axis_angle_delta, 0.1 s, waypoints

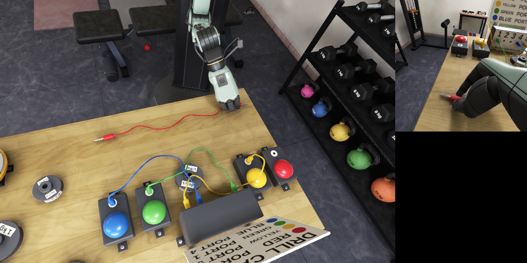R 478 197 19, -12 44 -89, 97 25 -1, 2, tips 20 39 149, 22 67 150, 8 52 89, -13 48 79. Base. Camera 1031 34 679, -52 4 -85, -12 99 12

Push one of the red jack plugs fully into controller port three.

position: 0.1 0.0 1.3; rotation: -0.26 -0.96 -0.11 0.1; gripper: 0.0; thumb: 0.0 1.3 -0.3; index: 0.2 -1.0 -0.3; middle: 0.0 -0.1 -0.7; ring: 0.0 0.0 -0.5
base: 0.0 0.0 0.0
